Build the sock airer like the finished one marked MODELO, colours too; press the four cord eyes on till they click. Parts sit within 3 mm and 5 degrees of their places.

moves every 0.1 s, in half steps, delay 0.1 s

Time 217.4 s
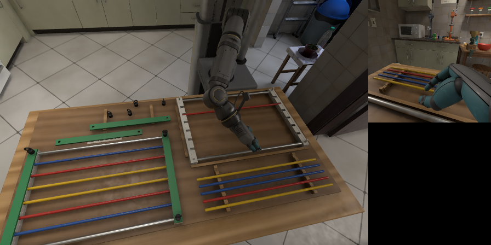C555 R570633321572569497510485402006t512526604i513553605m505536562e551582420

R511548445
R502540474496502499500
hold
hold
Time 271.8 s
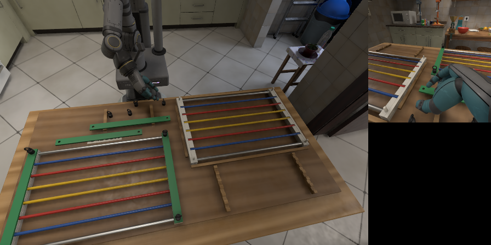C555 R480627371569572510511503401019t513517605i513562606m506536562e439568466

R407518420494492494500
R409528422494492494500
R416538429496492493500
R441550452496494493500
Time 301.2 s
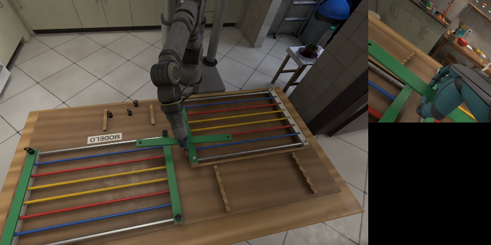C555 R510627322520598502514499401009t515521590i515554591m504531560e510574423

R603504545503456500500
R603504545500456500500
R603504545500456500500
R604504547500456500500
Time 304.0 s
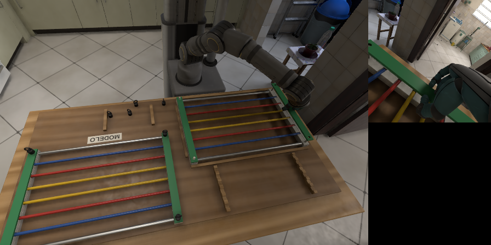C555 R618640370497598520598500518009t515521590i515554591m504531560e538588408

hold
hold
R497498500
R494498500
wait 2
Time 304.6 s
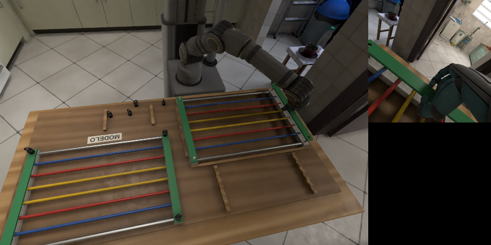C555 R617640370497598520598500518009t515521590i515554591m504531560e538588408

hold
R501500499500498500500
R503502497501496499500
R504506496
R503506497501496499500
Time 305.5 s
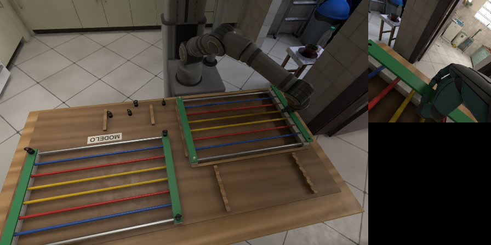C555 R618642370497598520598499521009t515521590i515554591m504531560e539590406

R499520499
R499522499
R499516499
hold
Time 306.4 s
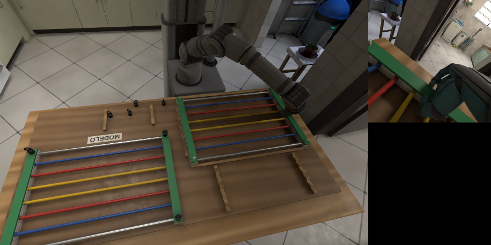C555 R618646370497598520598499521009t515521590i515554591m504531560e539591405

R499500499t500498500i500502500
R499500499t500497500i500502500
R499494499t500496500i500503500
R499480499t499496500i499504500
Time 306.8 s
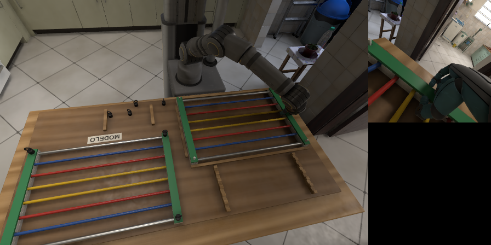C555 R618647370497598520598499521012t515519590i515556591m504531560e539591405

R499462499t499499500i499505500m500503501
R500440500m501504501
R499426501m501504502
R499424501
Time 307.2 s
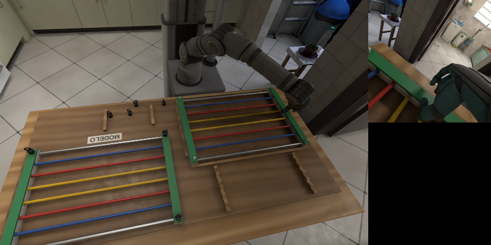C555 R618640370497598520598499521018t514517590i514561592m505534561e539590406

R497432500
R499454499t499500500m500501500
R499476499
hold
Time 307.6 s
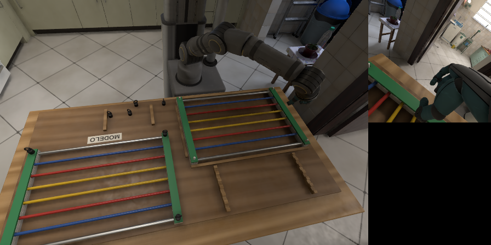C555 R618629370497598520598499521019t514517590i514561592m505536562e540589407

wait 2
Rt500500501i500501501
Rt501496507i499506508
Rt501486513i499517513
Rt499477512i499522510
Rt499477506i501517504
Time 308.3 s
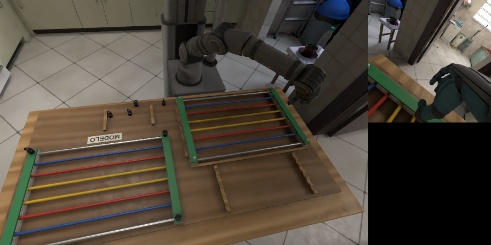C555 R618629370497598520598499521028t514513597i512569600m505536562e540589407

Ri501511500
Rt499493499
hold
hold
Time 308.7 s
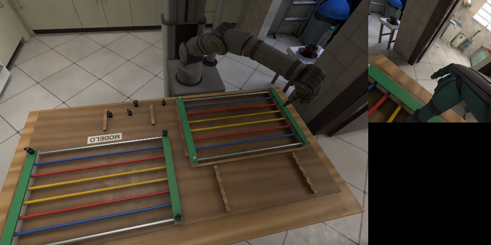C555 R618629370497598520598499521060t513490603i513589604m505536562e540589407

R497478500500502500500t500510501i500495501
R493454499501504499500t500512501i499489501
R472432498503512500500t500512501i499489501
R443428496506520503500t500512500i500487500
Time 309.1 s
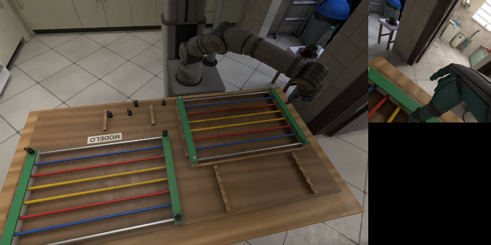C555 R618625370497598521598499519047t513499604i513581605m505536562e540589408

R411442495509530503500t500512500i500487500
R385464493511536503500t500512500i500487500
R371484493511538503500t500511500i500488500
R365494494511538503500t500510500i500488500
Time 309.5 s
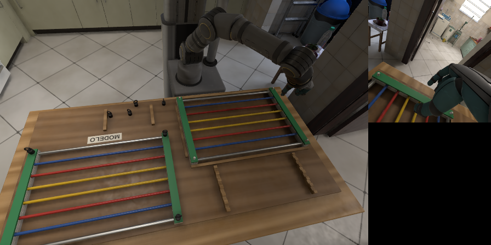C555 R602615369500597526600499502026t513512605i512566605m505536562e531580414

R364498492511538503500t500508500i500490500
R364500492513538501500t500508500i500495500
R365500491513538501500t500503500i500497500
R367500492513538501500t500500499
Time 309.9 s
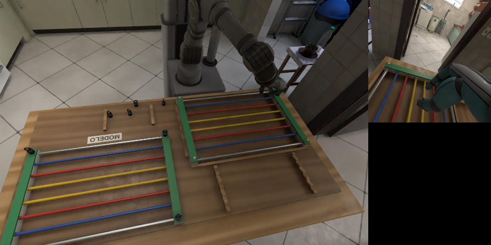C555 R579615368506595532598500479011t513522605i513556605m505536562e520572427

R365500494513538501500t501507498i502491498m500500499
R365500494511538500500t500502500i500499500m499500500
R364500492511538500500t501506499i501494498m500500499
R364500492513538498500t501513496i502488495m500500498
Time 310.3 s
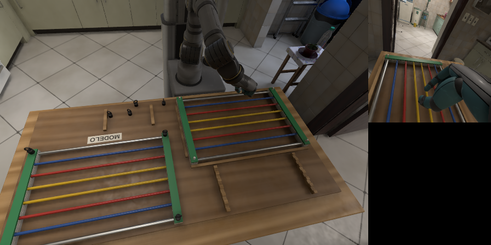C555 R556615367515592536590502457005t513526604i514551605m505536562e517569436

R364500492513538498500t499499501i499503501m500500501
R365500494511538497500
R365500494510538496500t499492502
R365502494510538496500
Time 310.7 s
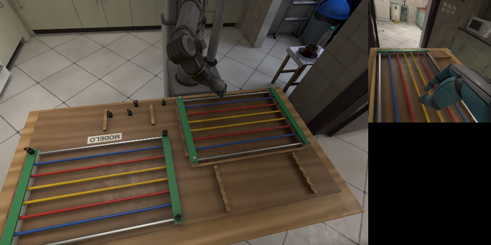C555 R533615366525589537578504437004t513527604i513552605m505536562e515568440

R365502494511538494500
R365502494511538494500
R365500494511538494500
R364500495508538494500
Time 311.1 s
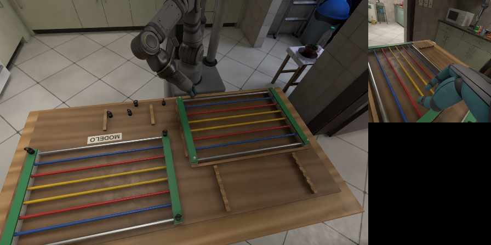C555 R510615365537586535561506421008t512525604i513553605m505537563e511569438

R364500495508540494500
R366500496507540493500
R367502495508538491500
R367502495507538490500
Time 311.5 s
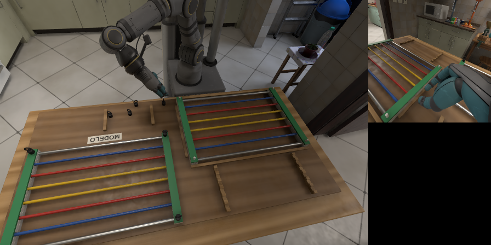C555 R487615365549582529541508409008t512525604i513553605m505537563e504571433

R367502495507538490500
R366502496505540491500
R366502496505538491500
R366502496504538490500
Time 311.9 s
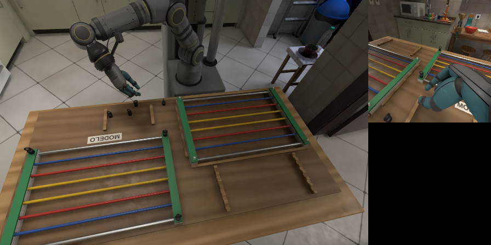C555 R464615364559578520520510402008t512525604i513553605m505537563e493577427

R366504496504538490500
R370510498503540489500
R378530498501540490500
R394556499501540490500
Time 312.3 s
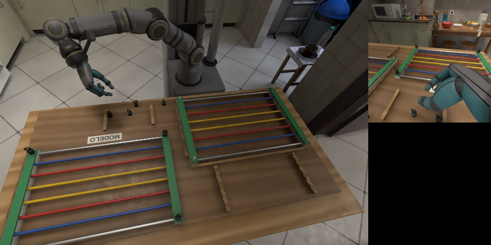C555 R441616363568573507498512401008t512525604i513553605m505537563e478588423

R424586499501538490500
R453604500500536489500
R480600501500530492500
R494584500500522494500
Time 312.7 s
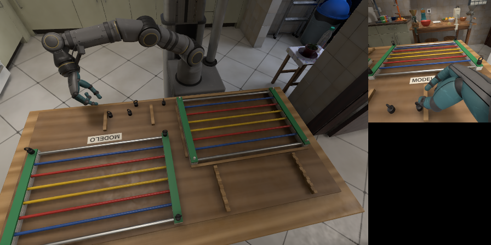C555 R428630363572569491476513404008t512525604i513553605m505537563e470596423

R501552501
hold
hold
R501500499
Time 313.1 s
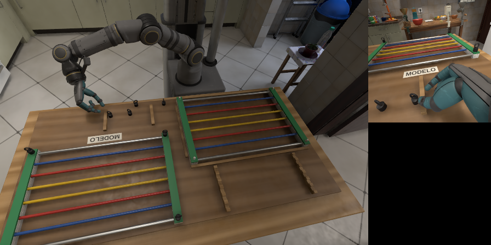C555 R428639363573567486470513406008t512525604i513553605m505537563e471594424

hold
hold
hold
R501500499
hold
R504500498
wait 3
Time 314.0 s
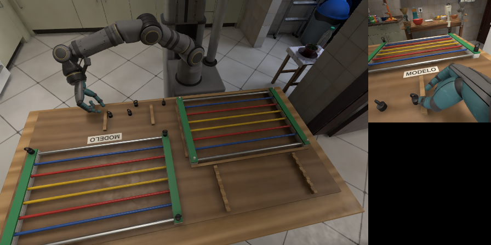C555 R428639363573567486470513406008t512525604i513553605m505537563e472594424

hold
R506504500
R513510498
R525520497
R532524495
R530520495
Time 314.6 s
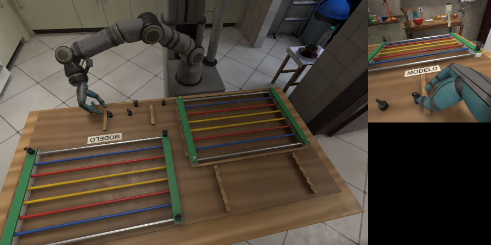C555 R430641362573567486470513406008t512525604i513553605m505537563e473592424

R521514495
R511508497
hold
hold
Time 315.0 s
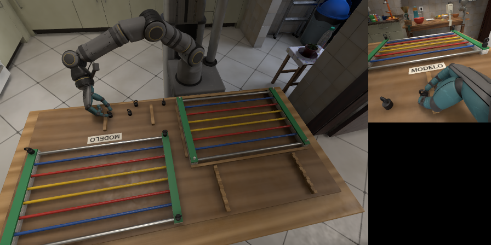C555 R434644362573567486470513406008t512525604i513553605m505537563e475590424

hold
Rt500504500i500494500
hold
Rt500504500i501494500
Rt500504500i501493499
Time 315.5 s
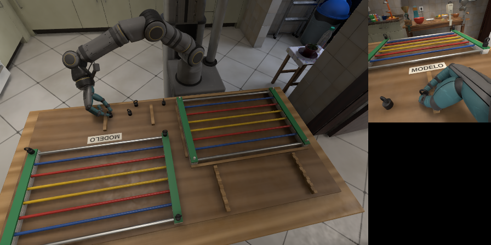C555 R434644362573567486470513406002t513528604i513549606m505536563e475590424

Rt500504500
Rt500504500i501495499
Rt500504500
Rt500504500i500499500
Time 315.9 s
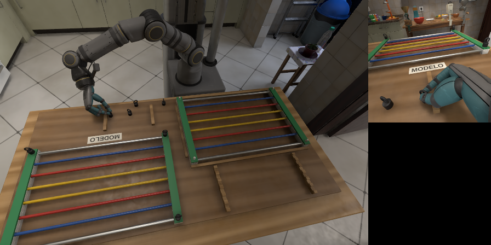C555 R434644362573567486470513406000t513532604i514543605m505536563e475590424

R501488499t500505500
R501466499t500501500
R504438496500498500500t501503499i501496499m500500498
R510412493500494500500i501495498m500500497
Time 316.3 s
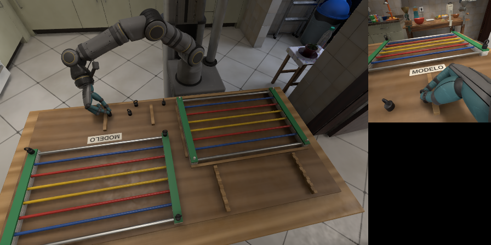C555 R434641362573567486470513406000t512533605i514544606m505536563e476589424

R532408481500490500500t501504498i501494498
R564422464500488500500t500504499m500500497
R592450447500486500500t500504499i500497499
R609474438500486500500m500500498
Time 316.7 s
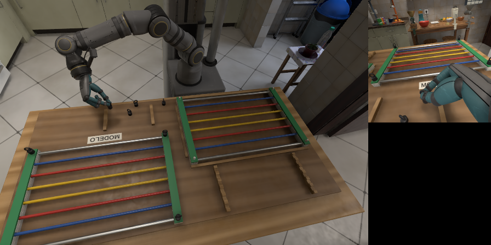C555 R441627358573568490475513404000t513533604i514542605m505537559e479586424

R616490433500486500500
R617498432500486500500
R619500433500486500500
R619500433500486500500
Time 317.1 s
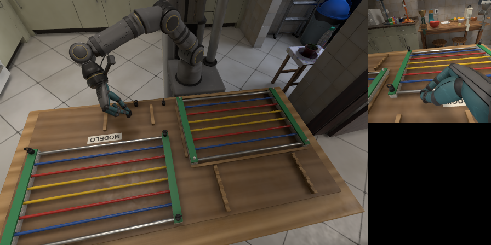C555 R461625347574568497483513402000t513534605i514542605m505537558e488581423

R619500433500486500500
R617500432500488500500
R617500432500488500500
R616498433500488500500
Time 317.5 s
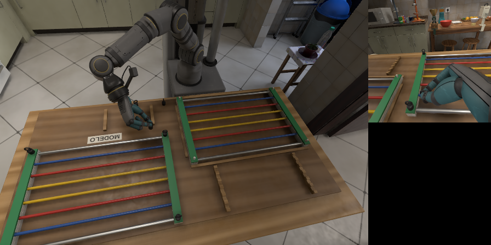C555 R481625335574568503491513401000t513534605i514542605m505537558e495579420

R616498433500486500500
R616500433499486499500
R616506433499486499500
R612516438500488500500
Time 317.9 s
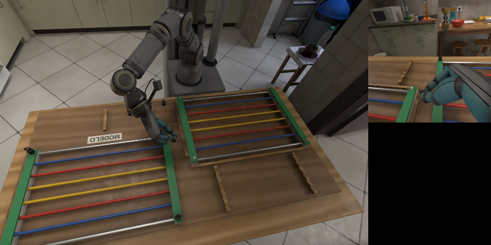C555 R501625323573567509500513401000t513534605i514542605m505537558e499580416

R591530448500490500500
R559548467500492500500
R528548482
R511532494
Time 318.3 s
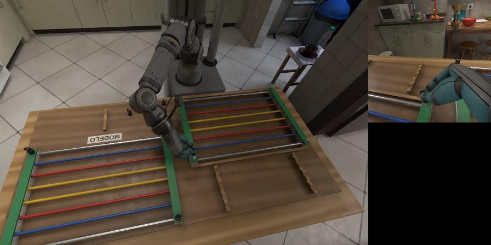C555 R515631315572568514506514401000t513534605i514542605m505537558e502585409

hold
hold
hold
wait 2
R497500500
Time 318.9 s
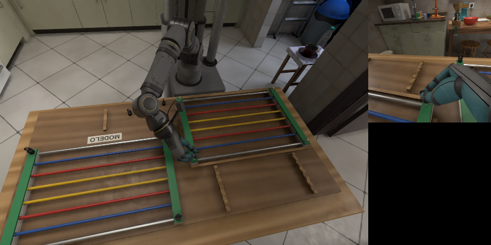C555 R516633315573567514506513401000t513534605i514542605m505537558e502586408

hold
hold
hold
R499502499500498494500
R500508497500496492500
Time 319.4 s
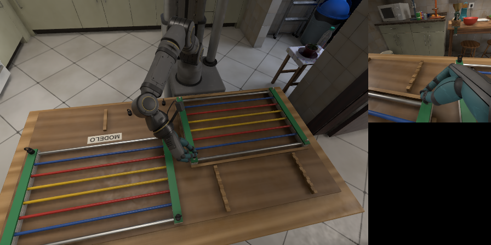C555 R516634315573567514506513401000t513534605i514542605m505537558e502586408

R500514497500496492500
R501518499
R500516500
R500516500
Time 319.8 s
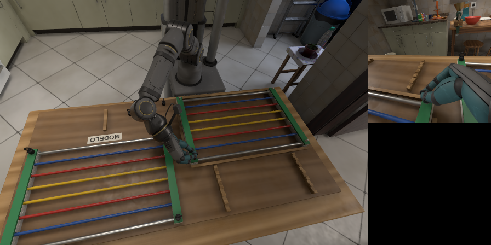C555 R516636315575564515509513401000t513534605i514542605m505537558e501587406

R499516501
R499514501501500501500
hold
hold
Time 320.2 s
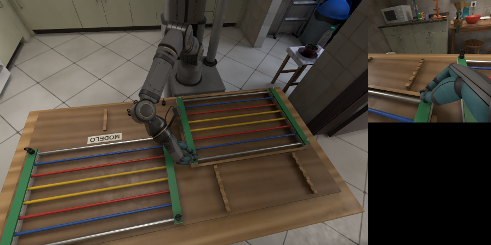C555 R516638315575564515509513401000t513534605i514542605m505537558e500588406

hold
R500502500500502500500
R500500500500504500500
R499508501501504501500
R497518503504502501500
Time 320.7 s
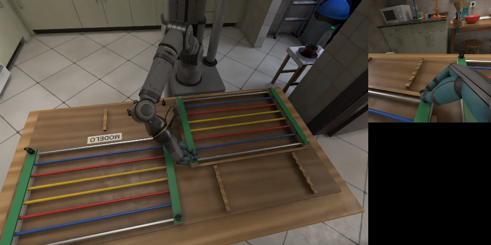C555 R516638315575564514508513401000t513534605i514542605m505537558e500588406

R496526504
R496532504506500503500
hold
R496528504
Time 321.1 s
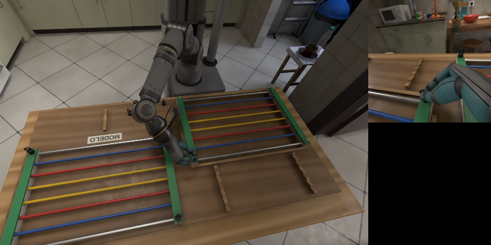C555 R516638315575564514507513401000t514534605i515541605m505537558e500588406

R497516503501500501500
R499502501500500500500
R500494500
R500488500500500500500
